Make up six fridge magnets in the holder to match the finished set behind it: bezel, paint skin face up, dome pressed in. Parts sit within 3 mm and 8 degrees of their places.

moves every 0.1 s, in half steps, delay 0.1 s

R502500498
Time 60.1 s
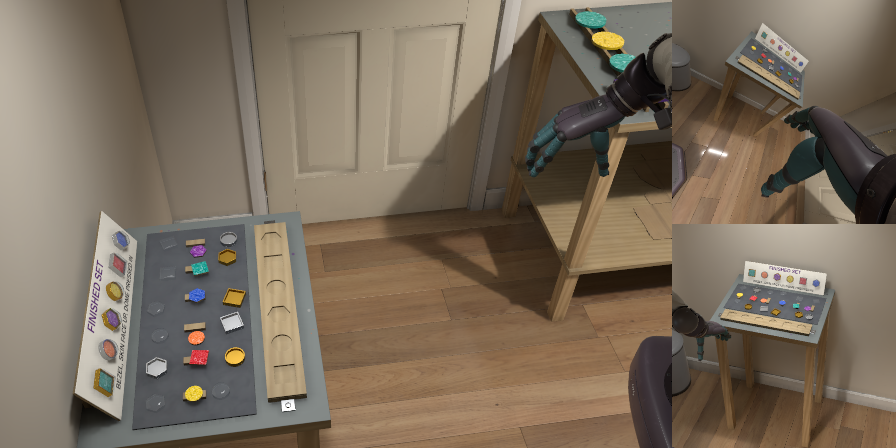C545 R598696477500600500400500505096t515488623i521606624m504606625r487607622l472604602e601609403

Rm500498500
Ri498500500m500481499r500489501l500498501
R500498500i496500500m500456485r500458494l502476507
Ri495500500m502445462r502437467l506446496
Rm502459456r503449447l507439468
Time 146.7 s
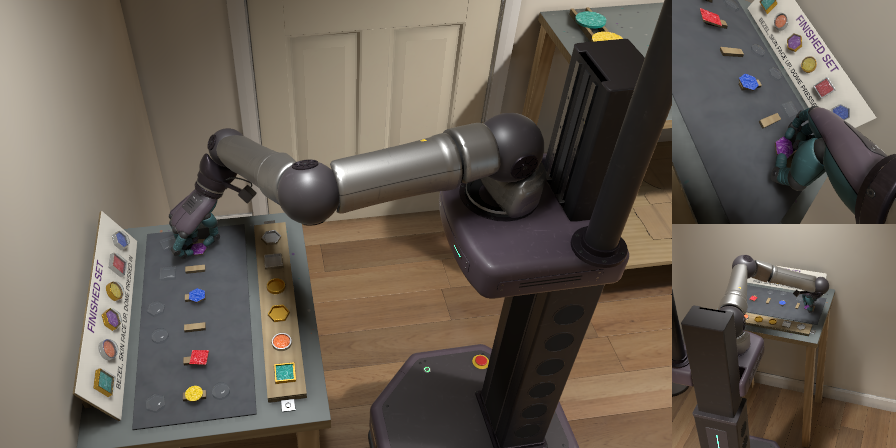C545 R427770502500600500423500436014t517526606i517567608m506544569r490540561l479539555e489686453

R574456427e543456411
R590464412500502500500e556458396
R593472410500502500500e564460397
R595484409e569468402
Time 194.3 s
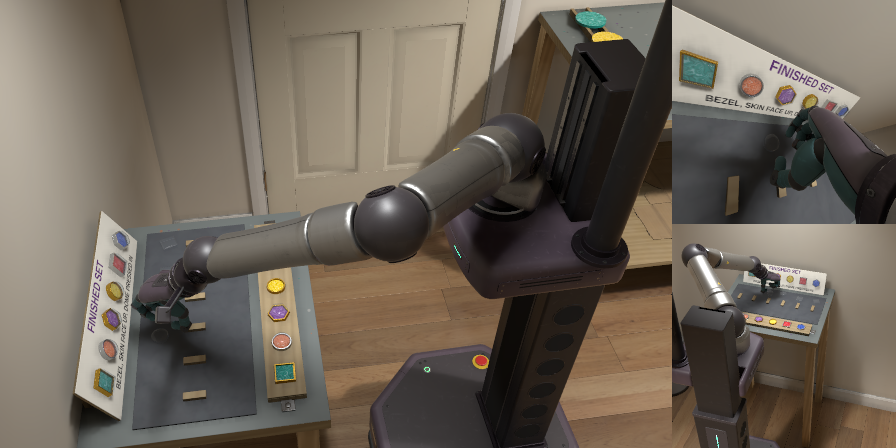C545 R419764449501600500408501538020t517522606i517571608m507544574r490540566l478539560e518668416

R496512501
hold
hold
hold
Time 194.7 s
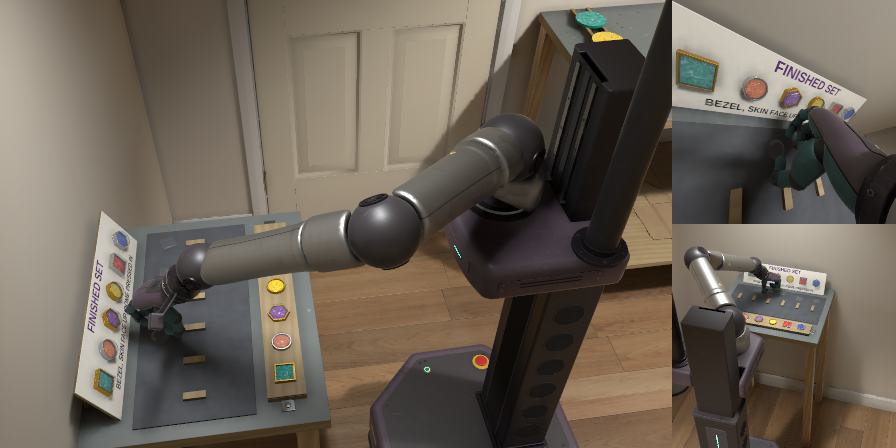C545 R416767448500600500408500538020t517522606i517571608m507544574r490540566l478539560e516671417

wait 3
R500514502
R500530502
R500534502
R501526504
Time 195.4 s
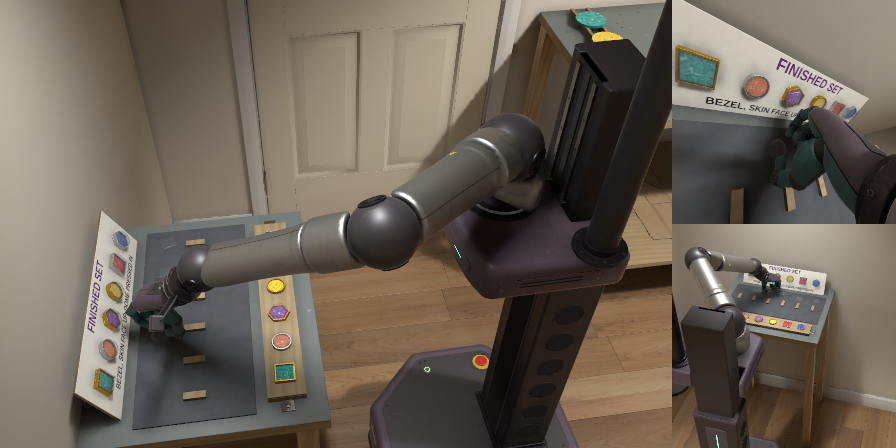C545 R416769448500600500408500538020t517522606i517571608m507544574r490540566l478539560e515673417

R501514504
hold
hold
Rt501505500i501495500
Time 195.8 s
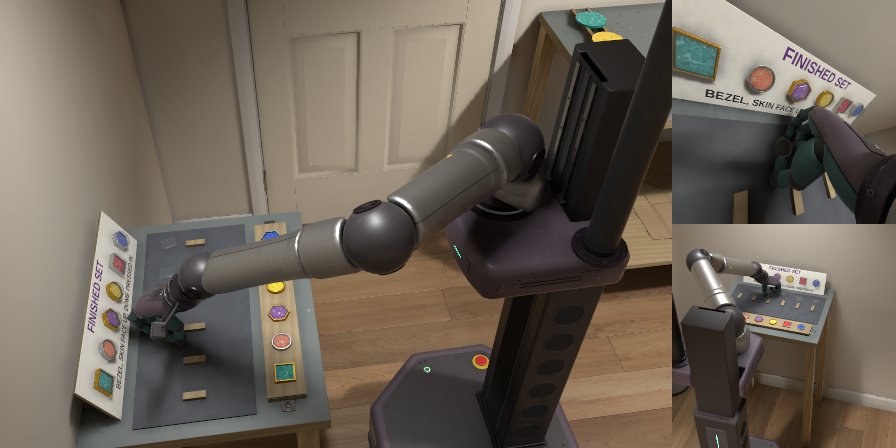C545 R416773448500600500408500538020t517522606i517571608m507544574r490540566l478539560e514675417

hold
R502498502i501495500
Rt500499500i500499500
Rt500501499i500497499m500500499r500501498l501500498
Rt499502498i500497498m500500497r500500497
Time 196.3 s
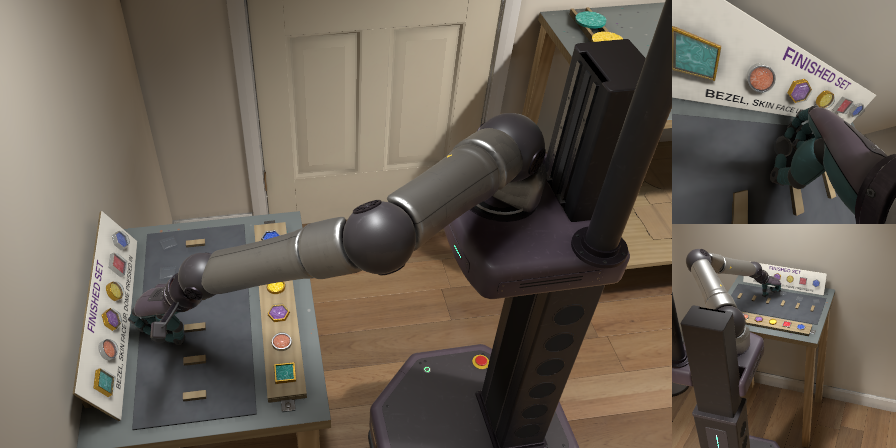C545 R416773448500600500408500538016t517524607i517568608m507544574r490540566l478539560e514675417

R502498502t500505498i501496498l501500497
R502490502t500504499i501496499m500500497r500500497
R505480503m500500497r500500497l501500498e506490497
R516464509m500500497r500500497l500500498e511472496
R532454519500498500500m500500497r500500497l500500498e518446499
